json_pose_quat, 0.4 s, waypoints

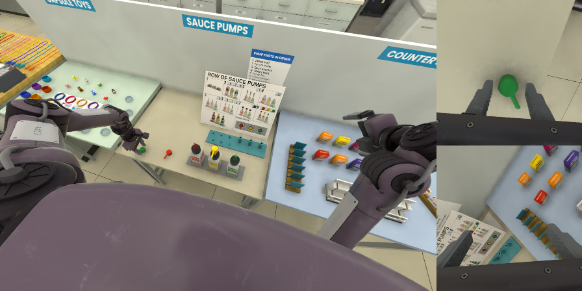R 493 -289 1192, 64 0 -77, -58 -65 -49, 110. L 390 565 808, 0 0 -100, -99 -13 0, 47. Base. Camera 118 23 1583, 48 15 -87, 31 -95 0
{"right": {"position": [0.493, -0.289, 1.192], "rotation": [0.143, -0.854, 0.391, -0.311], "gripper": 0.110}, "left": {"position": [0.390, 0.565, 0.808], "rotation": [0.001, 0.753, -0.658, 0.001], "gripper": 0.047}, "base": [0.000, 0.000, 0.000]}

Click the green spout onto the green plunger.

{"right": {"position": [0.494, -0.289, 1.192]}, "left": {"position": [0.392, 0.565, 0.796]}}
